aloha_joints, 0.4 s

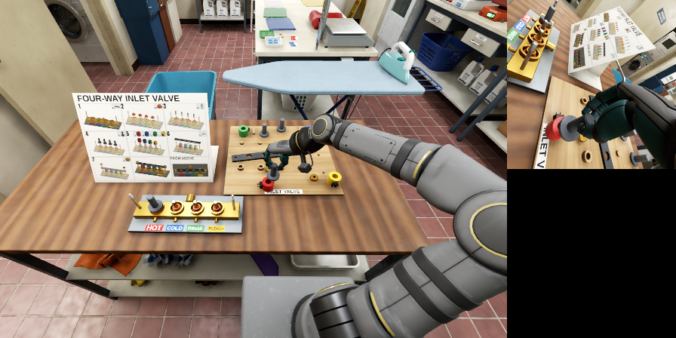R joints 77 34 92 115 -5 38 -50, 452 98 989, 4 5 -100, 52 85 6, 12, tips 13 28 104, 20 51 105, 5 53 105. Torso joints 511. Base. Camera 17 159 1480, 65 1 -76, 1 -100 0
[1.352, 0.591, 1.597, 2.010, -0.082, 0.657, -0.869, 0.15, 0.013, 0.028, 0.104, 0.020, 0.051, 0.105, 0.005, 0.053, 0.105, 0.511, 0.000, 0.000, 0.000]

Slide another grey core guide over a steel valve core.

[1.128, 0.373, 1.706, 2.022, 0.030, 0.551, -0.633, 0.00, 0.014, 0.041, 0.099, 0.019, 0.045, 0.103, 0.005, 0.045, 0.102, 0.511, 0.000, 0.000, 0.000]
